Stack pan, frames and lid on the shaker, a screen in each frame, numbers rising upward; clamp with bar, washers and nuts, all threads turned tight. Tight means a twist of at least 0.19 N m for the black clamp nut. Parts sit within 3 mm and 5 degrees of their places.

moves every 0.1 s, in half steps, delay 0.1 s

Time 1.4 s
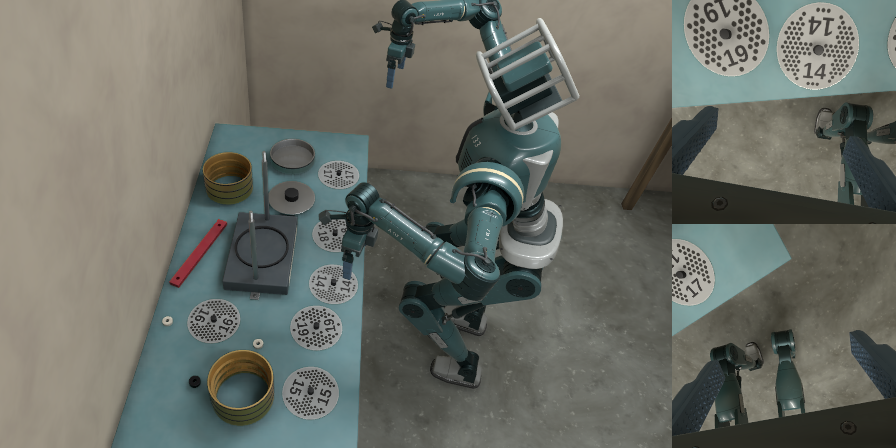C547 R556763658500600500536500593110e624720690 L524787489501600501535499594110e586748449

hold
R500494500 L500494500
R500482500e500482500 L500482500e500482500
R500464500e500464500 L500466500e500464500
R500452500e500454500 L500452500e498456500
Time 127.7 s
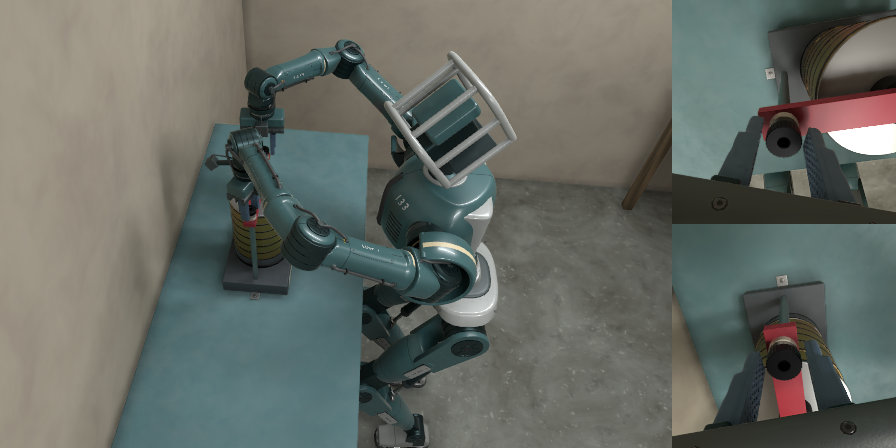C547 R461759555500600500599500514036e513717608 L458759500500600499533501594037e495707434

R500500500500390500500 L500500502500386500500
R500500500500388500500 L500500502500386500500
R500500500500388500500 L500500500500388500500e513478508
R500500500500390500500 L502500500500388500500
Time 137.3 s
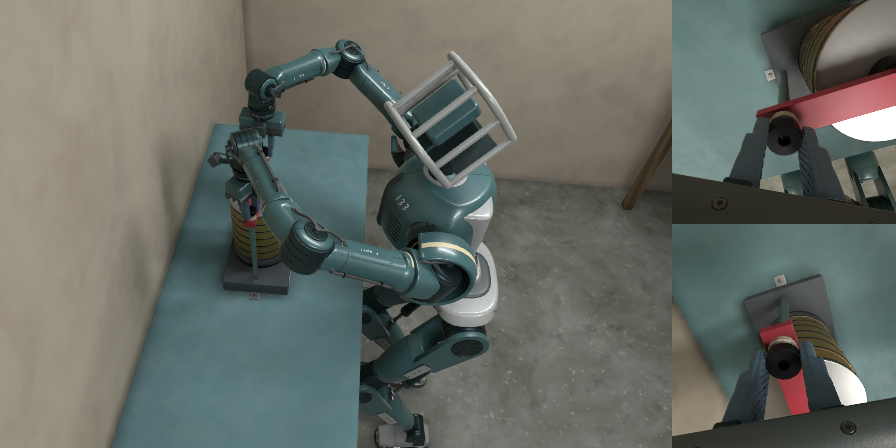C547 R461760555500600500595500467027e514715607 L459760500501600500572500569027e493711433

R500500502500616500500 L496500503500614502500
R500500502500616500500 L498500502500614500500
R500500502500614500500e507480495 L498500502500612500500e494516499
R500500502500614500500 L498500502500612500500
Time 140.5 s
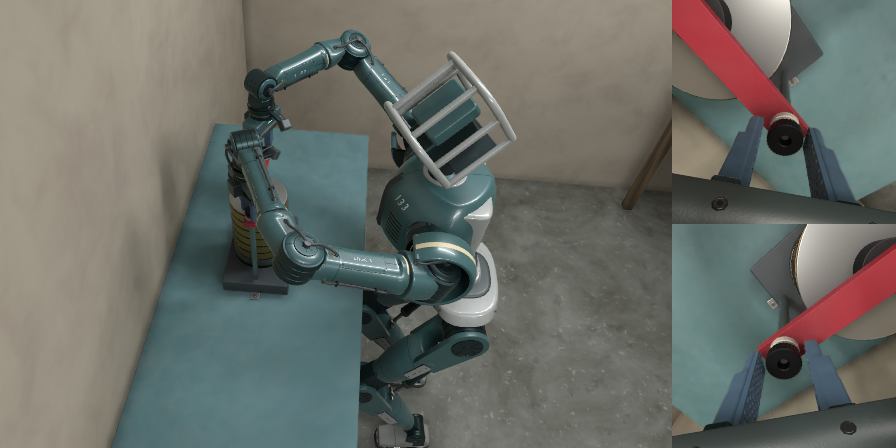C547 R461760555501600500471500404036e516709606 L459760500500600499574499432037e491717433

R500500500500386500500 L500500500500386500500e508482499
R500500500500388500500 L500500500500388500500
R500500500500388500500 L500500502500388500500
R500500500500386500500e496512503 L500500500500386500500e508480501
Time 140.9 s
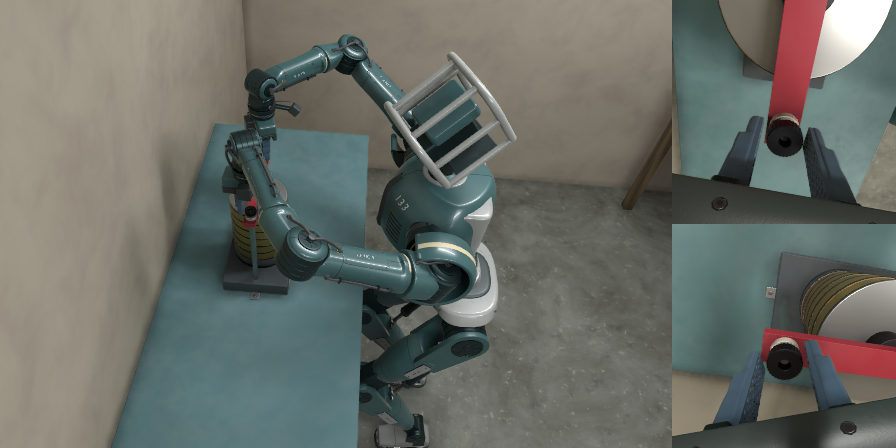C547 R461760555500600500542500409036e515713607 L458760500500600500600500498037e492714433

R500500500500386500500 L500500500500386500500
R500500500500386500500 L500498500500386500500
R500500500500386500500 L500500500500388500500e510480503
R498500500500388500500 L500500500500388500500
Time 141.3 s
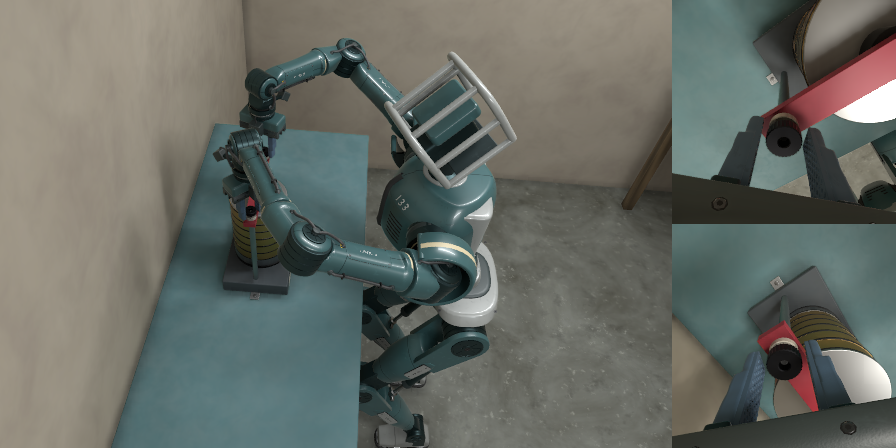C547 R461760555500600500598500480036e514717608 L458760500500600499561500579037e494709434

R500500500500388500500e496510501 L502500502500386500500e511476505
R500500500500386500500 L500500502502386500500
R500500500500386500500 L500500500500388500500e513476506
R500500500500386500500 L500500500500386500500
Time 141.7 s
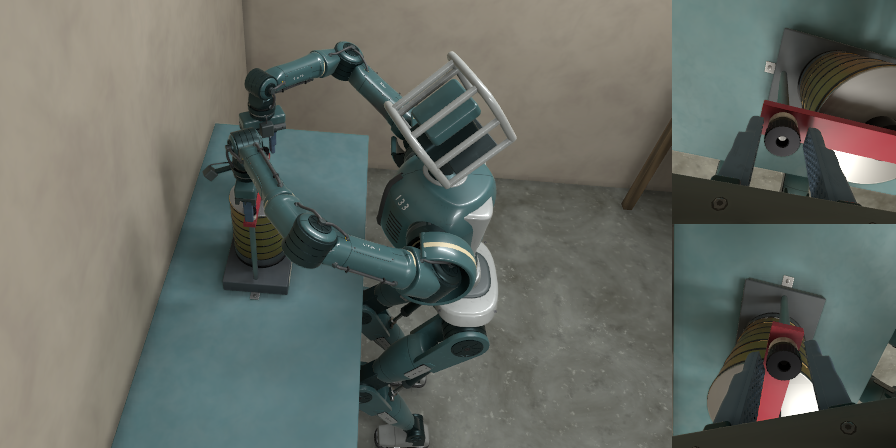C547 R461760555500600500581500559036e513719608 L459760500500600500483500599037e496705435

R500500500502388500500 L500498500500386500500
R500500500502386500500e496508499 L500500500500386500500e515476508
R500500500500386500500 L500500500500388500500
R500500500500390500500 L500500502500390500500
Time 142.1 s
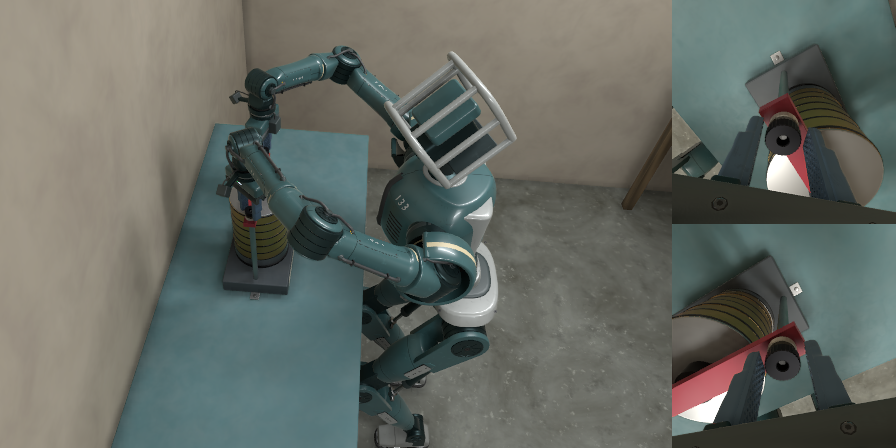C547 R461760555500600500511500599036e512722608 L458760500501600499416501554037e499700437

R500502500500424500500 L500500500500424500500e511482509
R500500498500468500500 L500500500500468500500
hold
R500500502500500500464 L500500500500500500464
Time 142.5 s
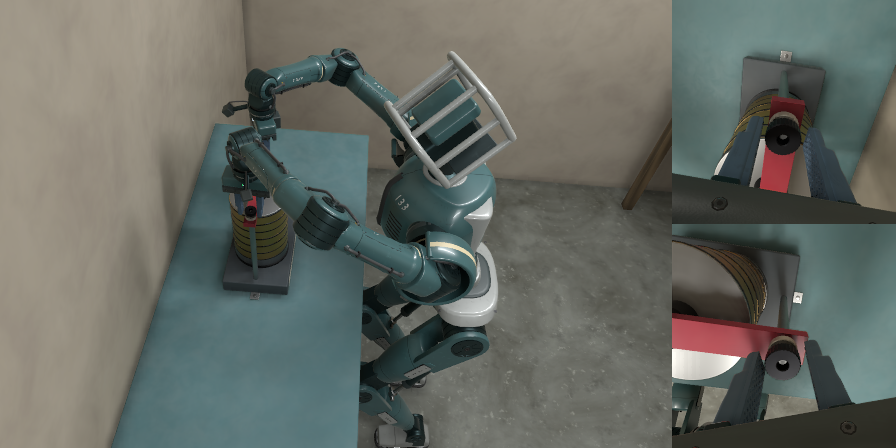C547 R461760555500600500468500595036e511723608 L458760500501600499401501512037e501698438

hold
R500500500
hold
R498500502502504500500 L500500500500504500500
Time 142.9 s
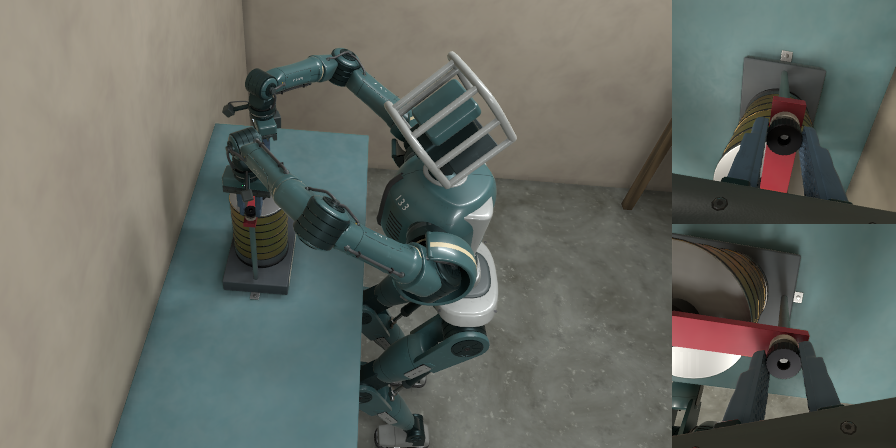C547 R461760555500600499467501594026e511723608 L459760500501600499401501512028e501698438

R498500502500538500500 L500500500500538500500
R498500502500582500500e504488499 L500500500500582500500
R498500502500608500500 L498500500500606500500
R498500502500614500500 L498500500500612500500e488522489
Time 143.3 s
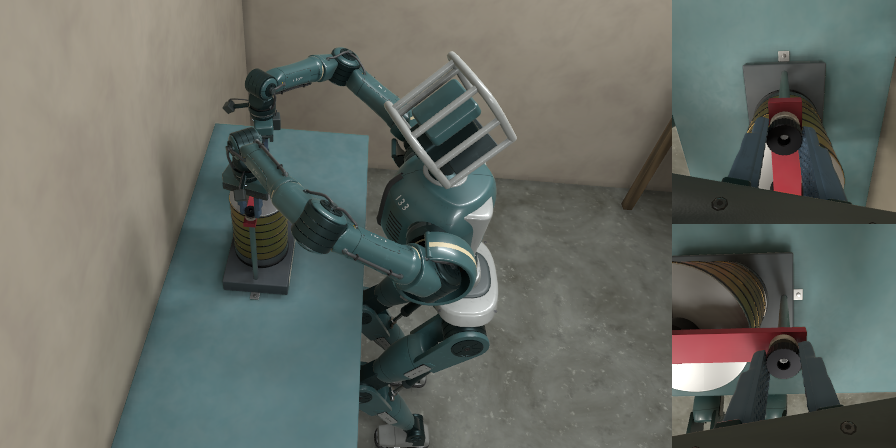C547 R461760555500600500504500600026e512721608 L459760500501600499413501549028e498701436

R498500502500616500500 L498500500500612500500
R498500502500616500500e506484499 L498500500500612500500
R498500502500616500500 L498500500500614500500
R498500502500616500500 L496500501500614500500e489520493
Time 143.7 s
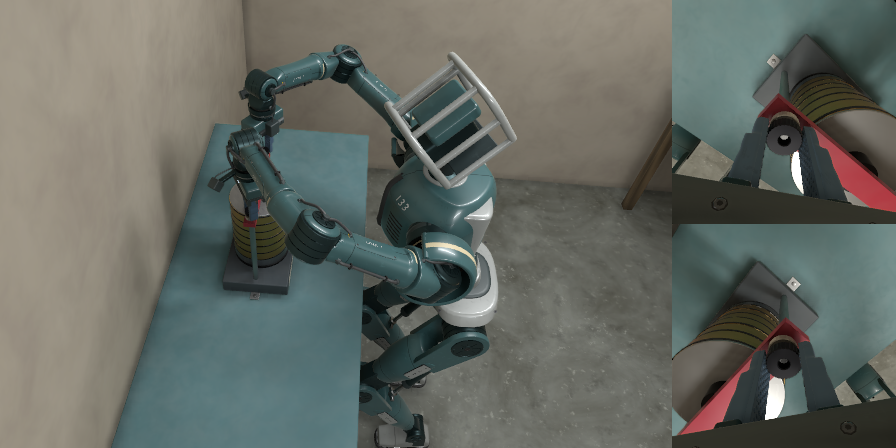C547 R461760555500600500577500564026e513719608 L459760500500600499476501597028e496706434

R499500504500616500500 L496500501500614500500
R499500504500616500500e508484499 L496500503500612500500
R501500504500616500500 L496500503500612500500e492518499
R501500504500616500500 L496500503500614500500
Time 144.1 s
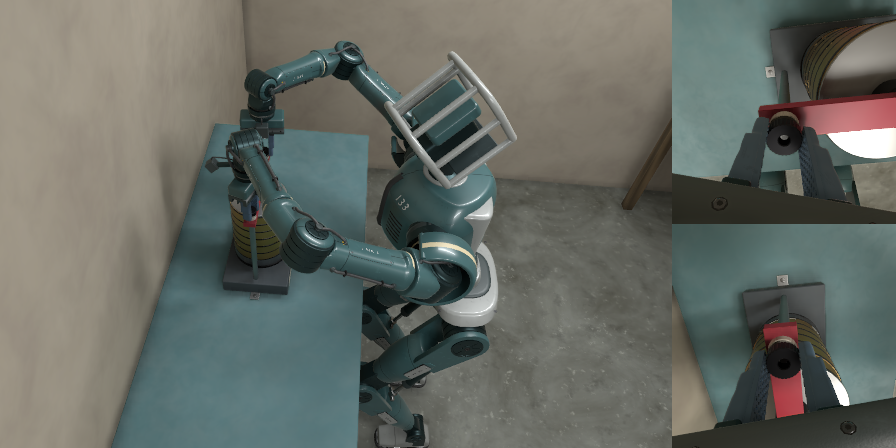C547 R461760555500600500600500497026e513717607 L459760500501600499547500588028e494709434

R500500502500616500500 L496500503500614500500
R500500502500614500500 L496500503502612500500e493518495
R500500502500614500500e510480497 L498500502502614500500
R500500502500616500500 L498500502500614500500
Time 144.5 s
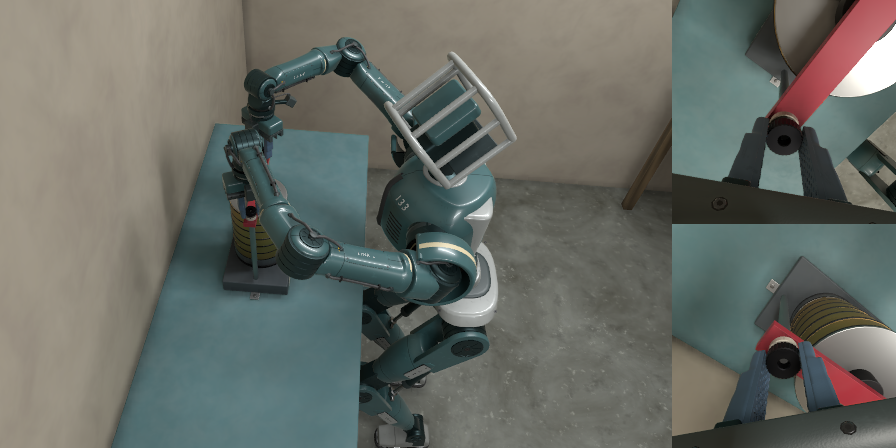C547 R461760555501600500557500418026e515713607 L459760500500600499599500515028e492714433

R500500502500616500500 L498500502500614500500e492516501
R502500502500614500500 L498500502500614500500
R502500502500614500500 L498500502500612500500
R502500502500614500500 L500500502500612500500e496514501
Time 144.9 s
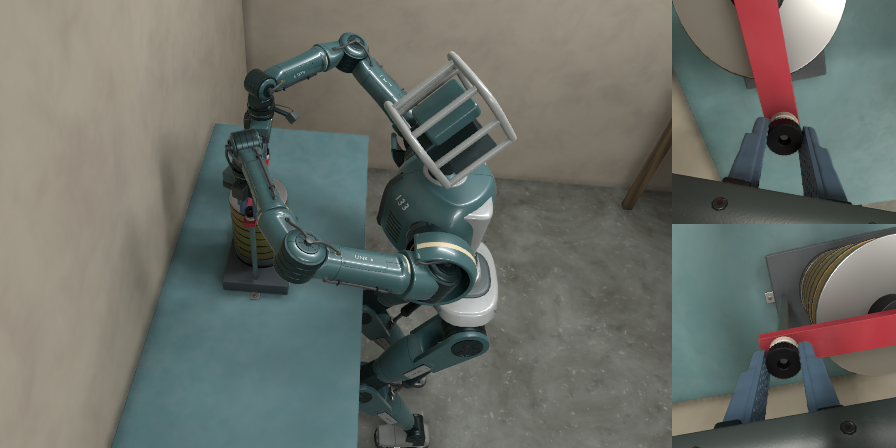C547 R461760555500600500478500403026e516709606 L459760500500600499578499437028e490718433

R502500500500614500500e509478491 L500500502500614500500
R502500500500614500500 L500500502500614500500
R502500500500614500500 L500500502500614500500
R502500500500612500500 L500500502500614500500e496510503
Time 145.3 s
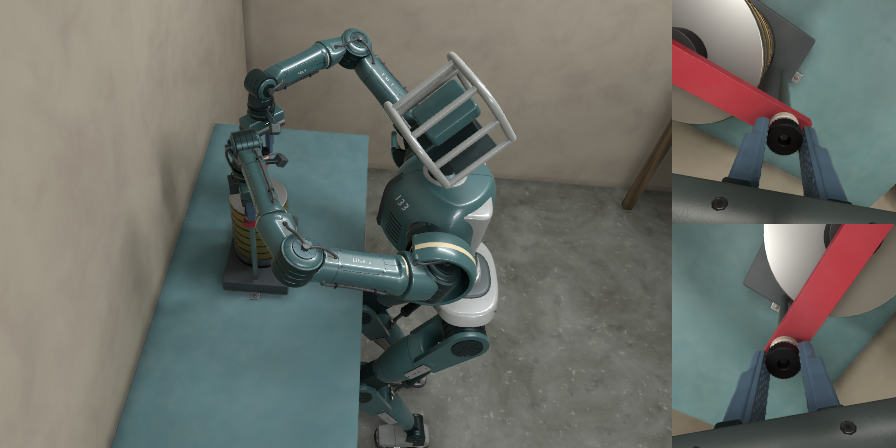C547 R461760555500600500418500442026e518706605 L458760500500600500517500401028e490720433

R500500500500612500500 L500500500500614500500
R500500500500610500500e510474487 L500500500500610500500
R500500500500578500500 L500500500500576500500
L500500500500532500500
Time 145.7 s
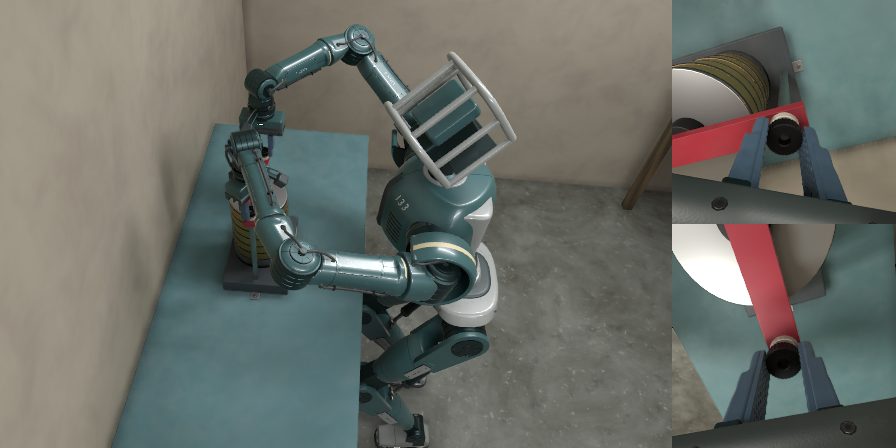C547 R461760555500600500404500528026e520701602 L459760500500600500433500426028e489723433

R500500500500506500500
hold
R500500500500500500510 L500500498500500500510
L500500498500500500509
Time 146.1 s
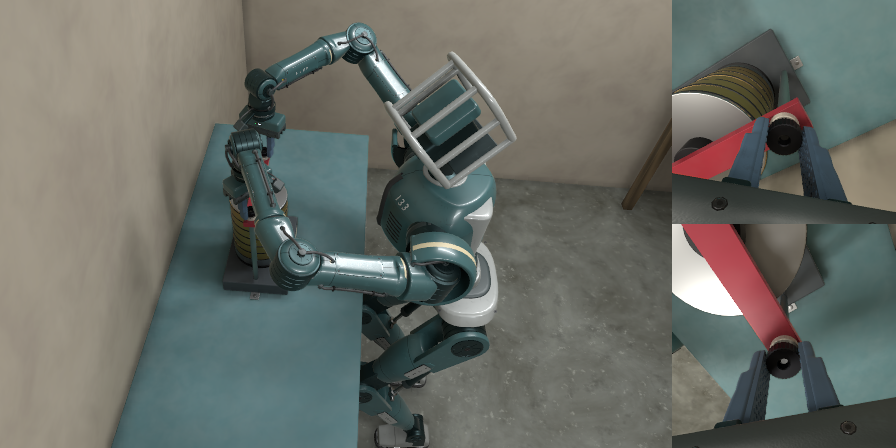C547 R461760555500600500406500534026e520701602 L459760500500600500428500430028e489723433

hold
hold
R500500500500496500500 L500500500500498500500
R500500500500462500500 L500500500500464500500
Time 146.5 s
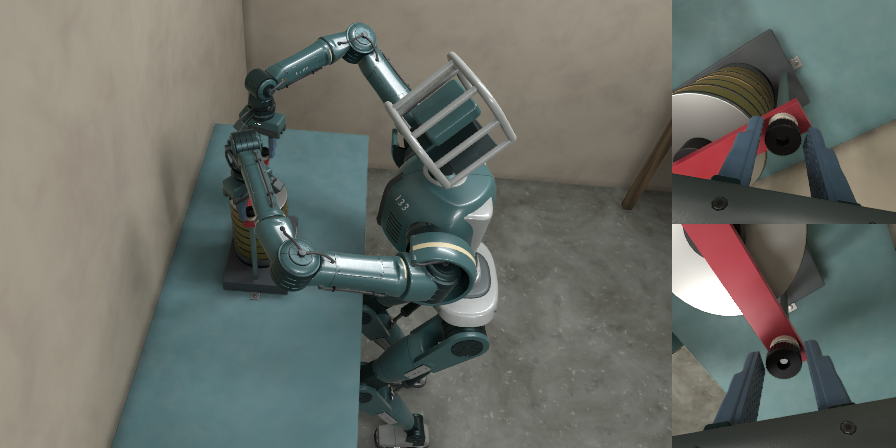C547 R461760555500600500406500534036e520701602 L458760500500600500428500430037e489723433

R500500500500420500500 L500500500500418500500e502488502
R500500500500394500500 L500500502500392500500
R500500500500388500500 L500500502500388500500e504484501
R500500500500386500500 L500502500500388500500
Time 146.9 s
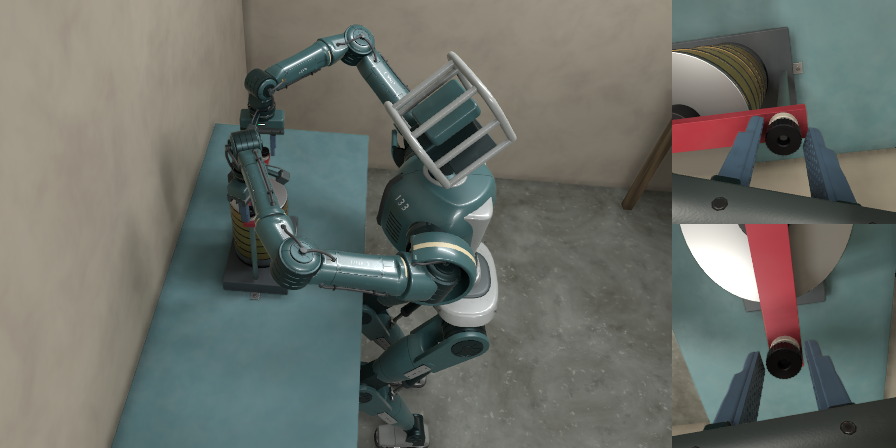C547 R461760555500600500401500486036e519704604 L458760500500600500469500405037e489722433

R500500500500386500500 L500500500500386500500
R500500500500388500500 L500500500500386500500e506484499
R500500500500388500500 L500498500500386500500
R500500502500386500500e497512504 L500498500500388500500
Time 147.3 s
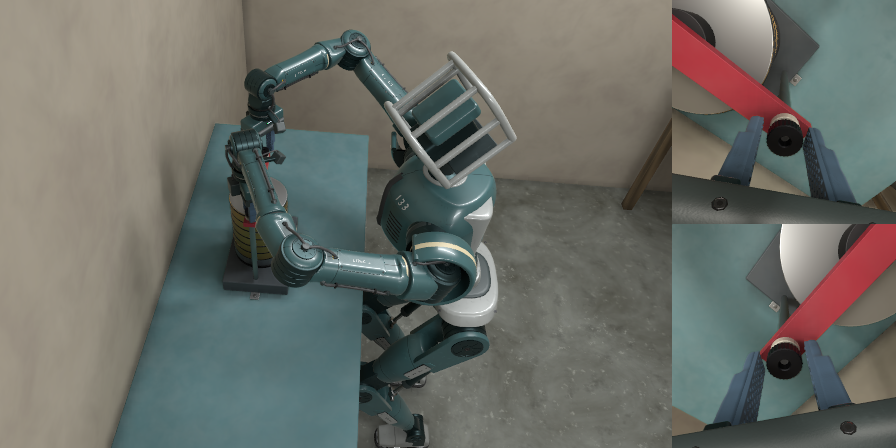C547 R461760555501600500452500412036e516709606 L458760500500600499558499419037e490718433

R500502500500386500500 L500500500502388500500e506484499
R500500500500386502500 L500500500500386500500
R500500500500386500500 L500500500500386500500
R500500500500388500500 L500500502500388500500e508482501
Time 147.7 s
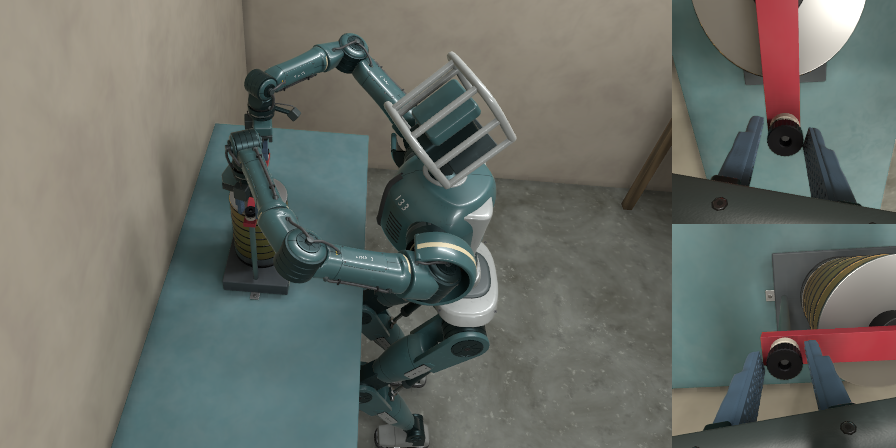C547 R461760555500600500533500406036e515713607 L459760500500600499599500488037e491715433

R498500500500388500500 L500500500500388500500
R500500500500386500500 L500498500500386500500e510478501
R500500502500386500500 L500500500500386500500
R500500500500386500500e496510503 L500500500500386500500
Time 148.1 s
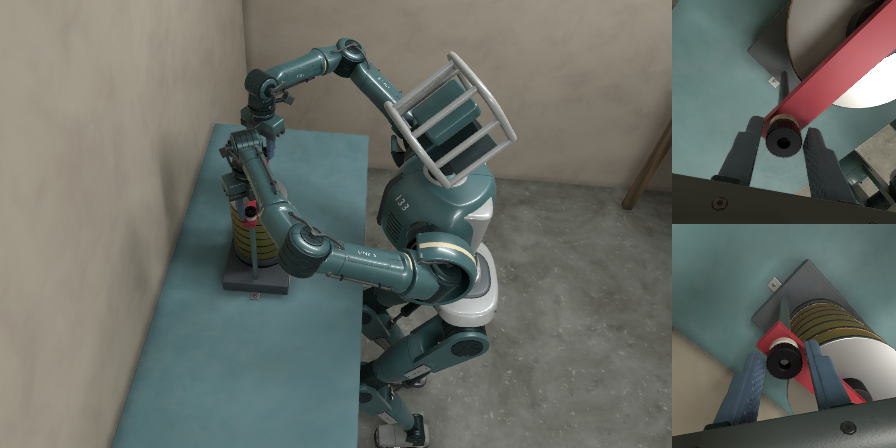C547 R461760555500600500592500460036e514716608 L458760500500600499576500565037e493711434

R500500500500386500500 L500500500502386500500
R500500500500388500500 L500500500500388500500e513476504
R500502500500388500500 L500500500500388500500
R500500500500386500500 L500498502500386500500
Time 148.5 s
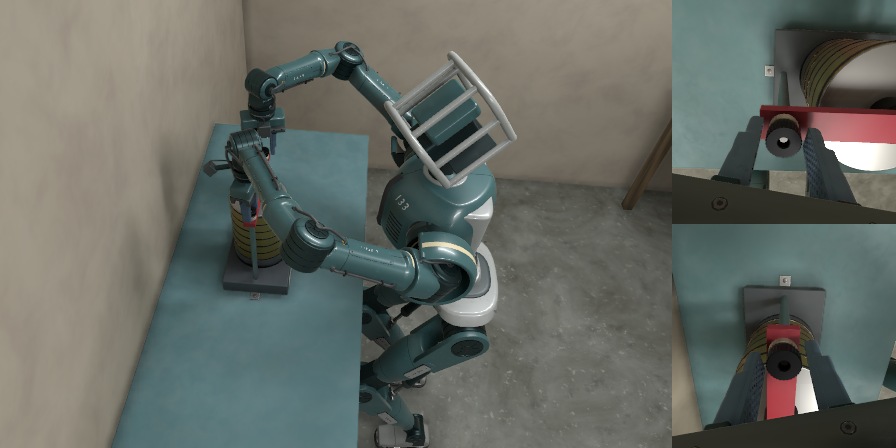C547 R461760555500600500595500531036e513718608 L458760500500600500514500599037e495708434

R500500500500386500500e496508499 L500500500500386500500e513478506
R500500500502386500500 L500500500500388500500
R500498500500386500500 L500498502500388500500e515476508
R500500500500386500500 L502500500500386500500
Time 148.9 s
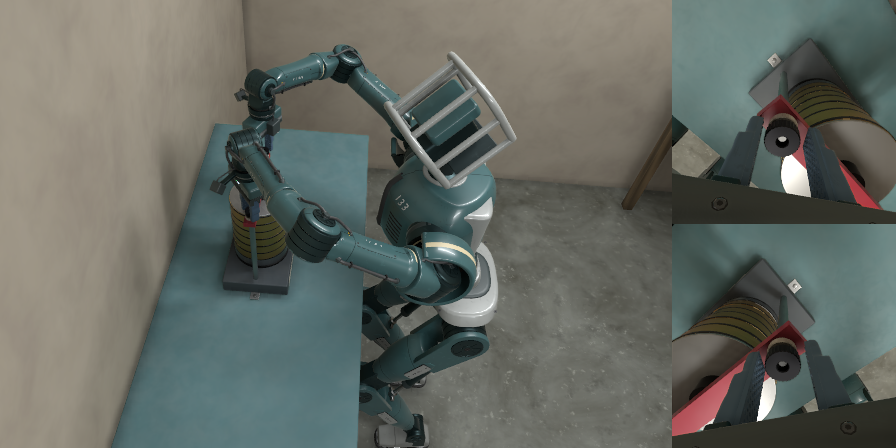C547 R461760555500600500531500595036e512721608 L458760500501600499429501571037e498702436

R500502500500390500500 L500500500500390500500e517474510
R500500500500424500500 L500500500500424500500
R500500500500468500500 L500500500500468502500
hold
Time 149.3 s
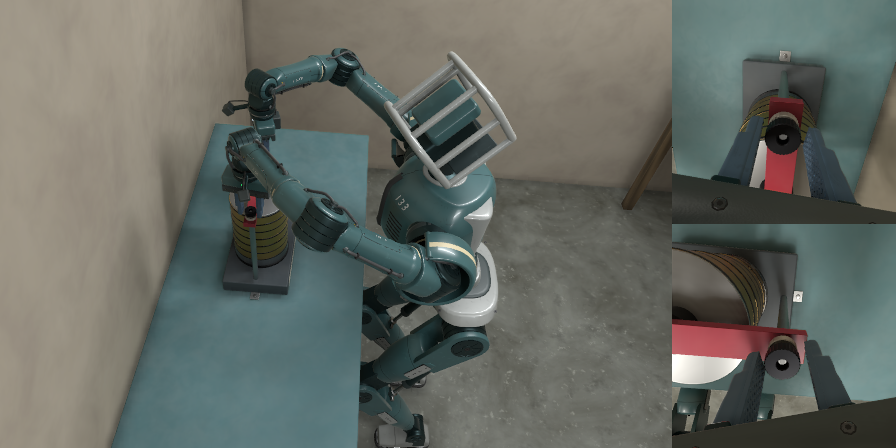C547 R461760555500600499468501595036e511723608 L458760500501600499401501513037e500698438

R500500500500500500464 L500500500500500500464
hold
hold
hold
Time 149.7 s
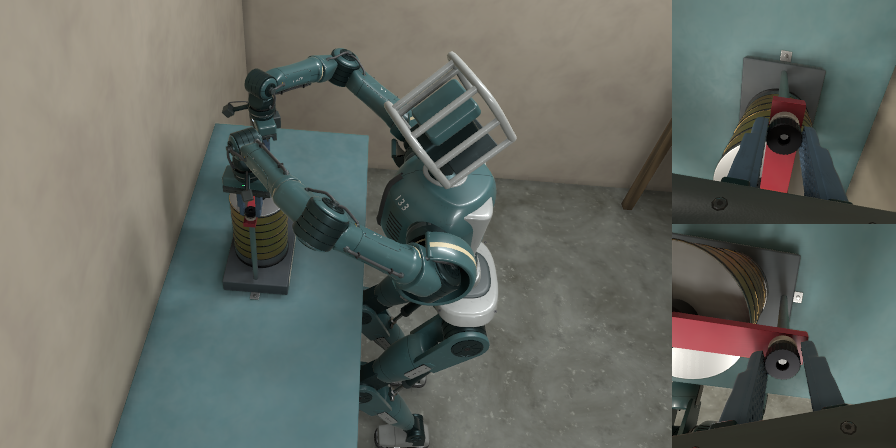C547 R461760555500600499467501594028e511723608 L459760500500600499401500512028e500698438

R498500502502504500500 L500500500500504500500
R498500502502534500500 L500500500500534500500
R498500502500572500500 L500500500500570500500
R498500502500594500500e506486501 L498500500500592500500e488520489
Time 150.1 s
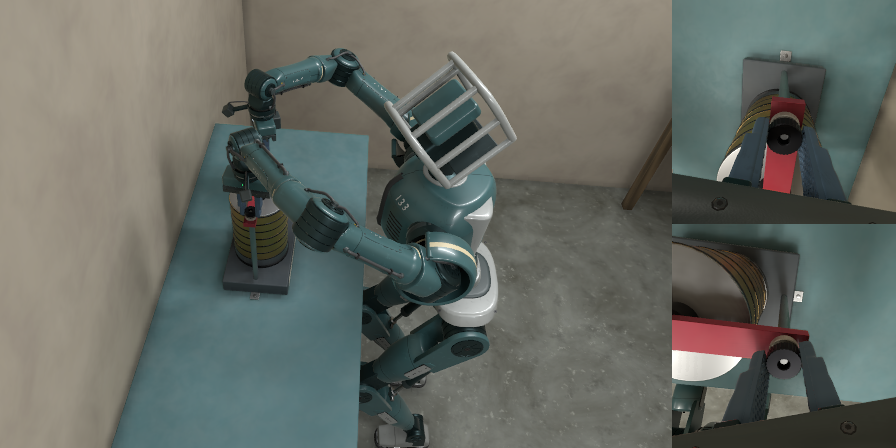C547 R461760555501600500483500598027e511723608 L459760500500600499404500529027e499700437

R498500502500600500500 L498500500500598500500
R498500502500600500500 L498500500500600500500
R498500502500600500500 L498500500500598500500e489518493
R498500502500602500500 L498500500500598500500
